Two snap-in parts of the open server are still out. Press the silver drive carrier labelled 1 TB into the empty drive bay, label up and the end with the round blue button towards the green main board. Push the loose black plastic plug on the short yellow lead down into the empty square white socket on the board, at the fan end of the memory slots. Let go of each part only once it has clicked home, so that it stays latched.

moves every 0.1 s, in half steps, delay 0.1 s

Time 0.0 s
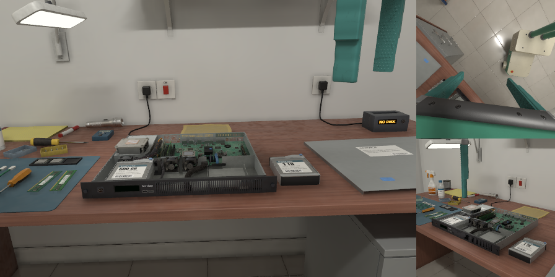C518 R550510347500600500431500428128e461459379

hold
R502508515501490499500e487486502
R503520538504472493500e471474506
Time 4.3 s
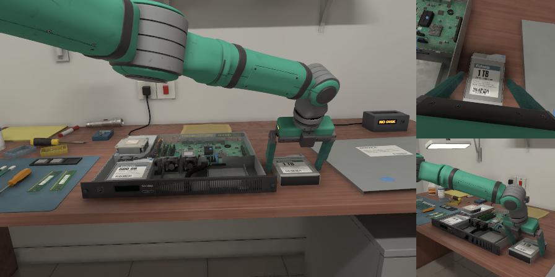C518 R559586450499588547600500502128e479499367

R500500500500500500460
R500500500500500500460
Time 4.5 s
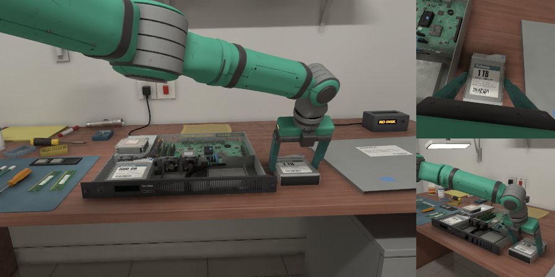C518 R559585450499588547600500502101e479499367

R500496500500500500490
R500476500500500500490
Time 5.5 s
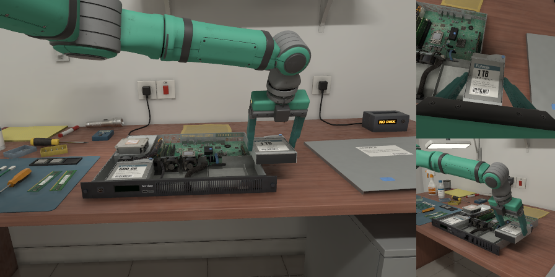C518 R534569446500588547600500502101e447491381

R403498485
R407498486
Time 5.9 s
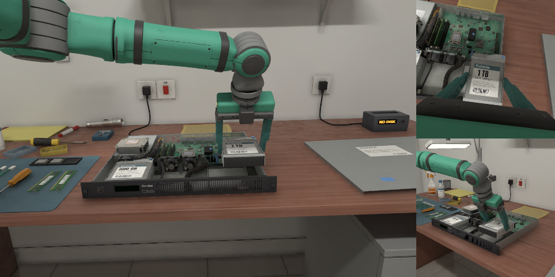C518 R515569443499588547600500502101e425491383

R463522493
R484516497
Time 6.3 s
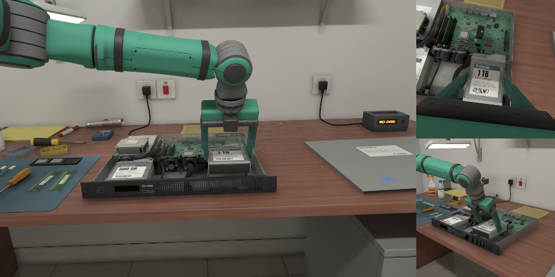C518 R512573443499589546600500502101e421493383

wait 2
R500504500
R500510497
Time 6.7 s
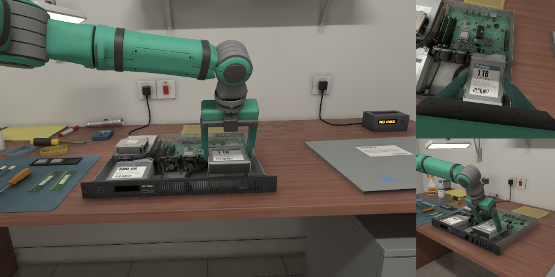C518 R512573443499589546600500502101e421494383

R500508497
hold
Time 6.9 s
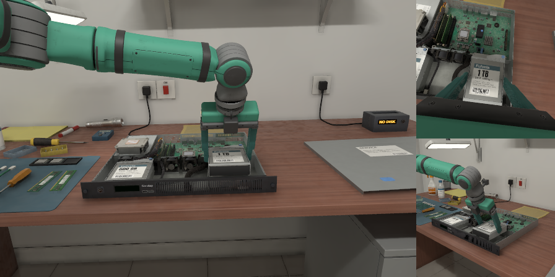C518 R512575442499589546600500502101e421494383

hold
hold
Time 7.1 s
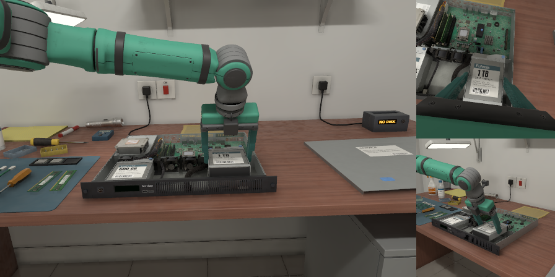C518 R512575442499589546600500502101e421495383

R500496497
R500498497
R500506497
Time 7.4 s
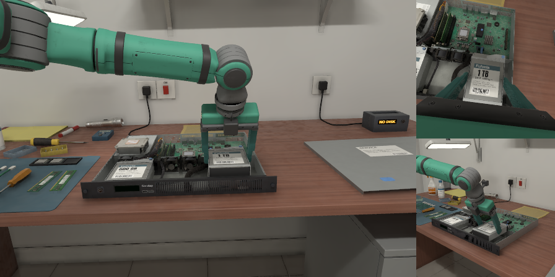C518 R512575442499589546600500502101e421495382

R500512500
R500516500
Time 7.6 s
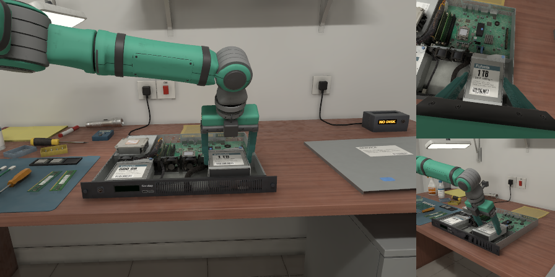C518 R512577442499589546600500502101e421496382

R499516499
R499516499
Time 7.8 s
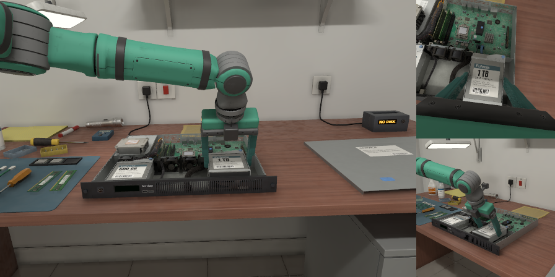C518 R512579442499589546600500502101e422497382

R500514500
R500508500
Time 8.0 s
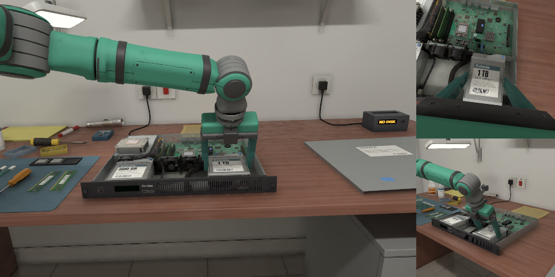C518 R512581442499589546600500502101e422498382

hold
hold
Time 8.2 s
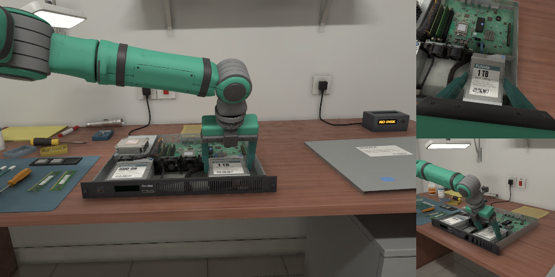C518 R512582442499589546600500502101e422498382

hold
R500500500
R500506500
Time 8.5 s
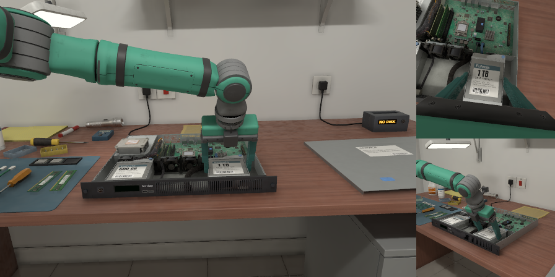C518 R512582442499589546600500502101e422499382

R500510500
R499514501
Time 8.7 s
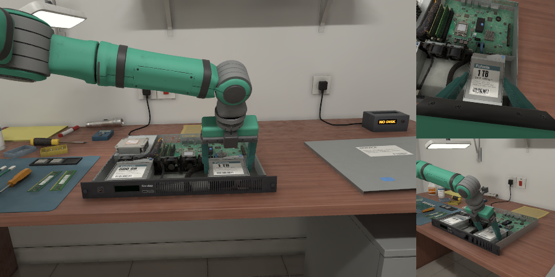C518 R512582442499588547600500502101e422499381

R499516501
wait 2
R500504500
R500492500
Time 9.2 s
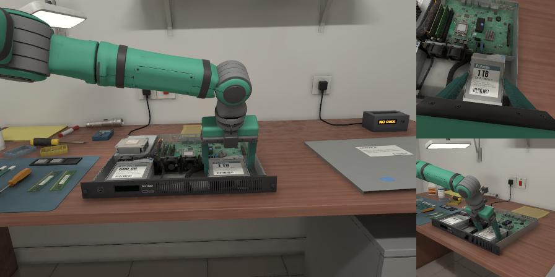C518 R512582442499588547600500502101e422499381

R501490499
hold
hold
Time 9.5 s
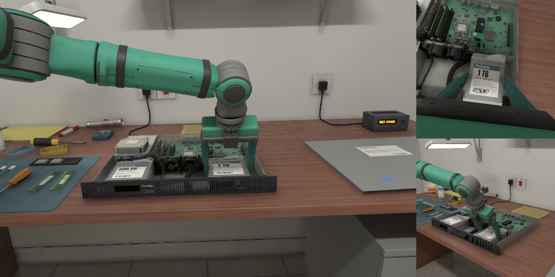C518 R512582442499588547600500502101e422499381

R500496500499500501515
R500500500
hold
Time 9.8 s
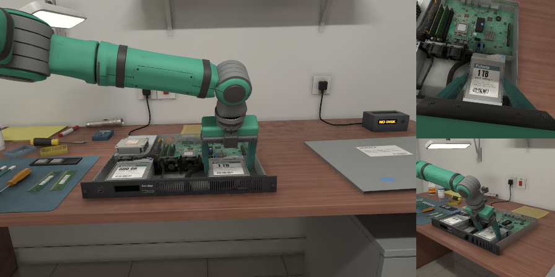C518 R512582443499588547600500502116e422499382

hold
hold
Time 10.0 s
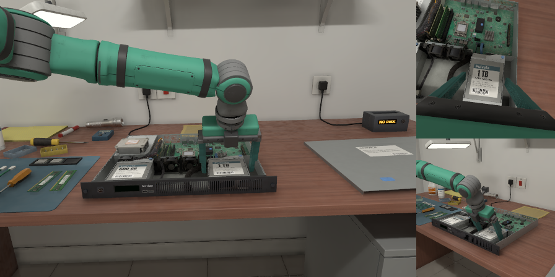C518 R512582442499588547600500502116e422499382

hold
hold
R497474500500496500500
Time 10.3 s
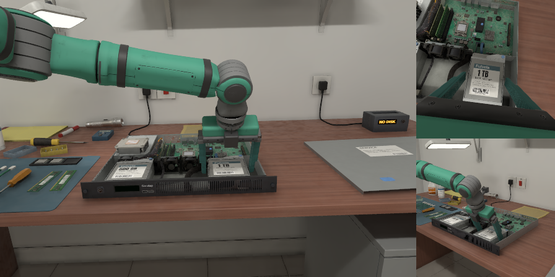C518 R512582442499589547600500502116e423499382

R493446502503486500497
R477432514506468500500
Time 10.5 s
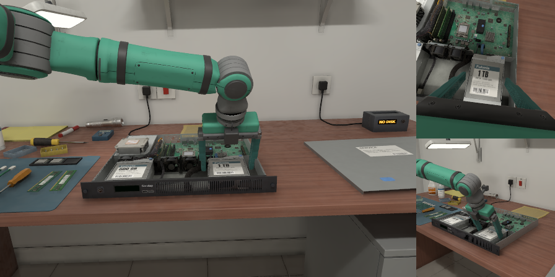C518 R512577443497588547600500507114e422496382

R459434525508452500478
R438454536510446501500
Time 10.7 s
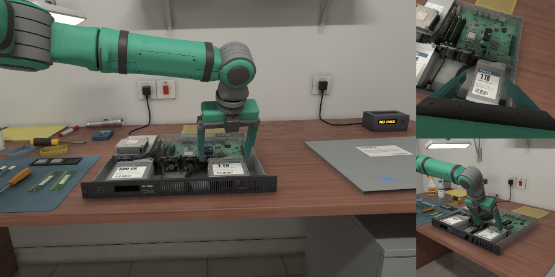C518 R507569445489587548597499524092e423493383

R424474542513444501477
R417488547513442501500
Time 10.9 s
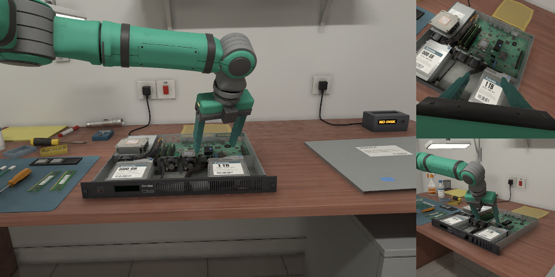C518 R497566451476584549587497548069e424493383

R417492547510442501478
R419492545510444501500
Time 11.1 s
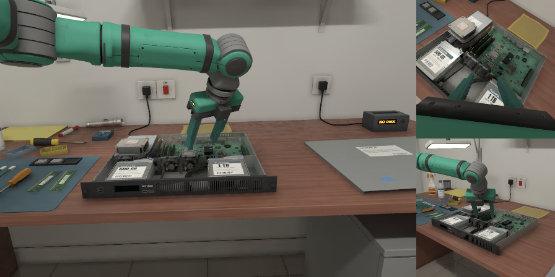C518 R490566455468583546578496562047e425493383

R417492544513444501477
R419492542513444501500
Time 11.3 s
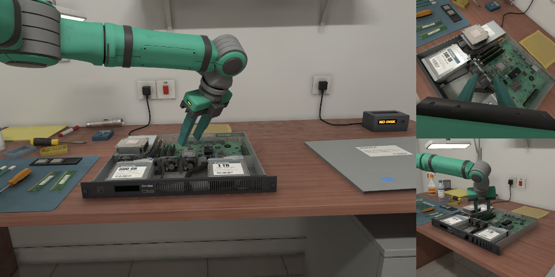C518 R479565461457581540559491580024e427493383

R420494541511444502491
R421498539511444502500
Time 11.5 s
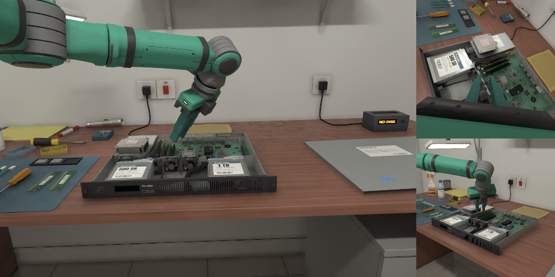C518 R472564464450579535546489588015e430493383

R425508538511446499500
R439530531508456500500
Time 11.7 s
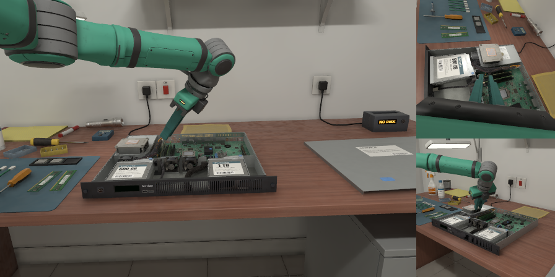C518 R462565469443578525522485596015e436494382

R457552523507470501500
R478556512504486501500
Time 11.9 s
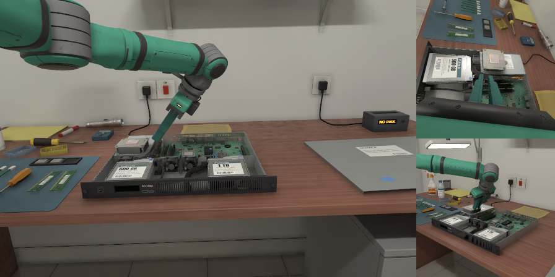C518 R458572471440577521512483598015e443496381

R492548506
R499528501
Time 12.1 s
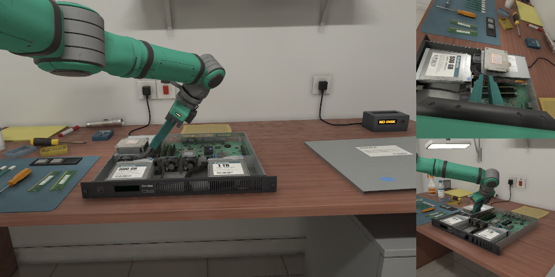C518 R458576472440577521512483598015e446498380

R501510501
hold
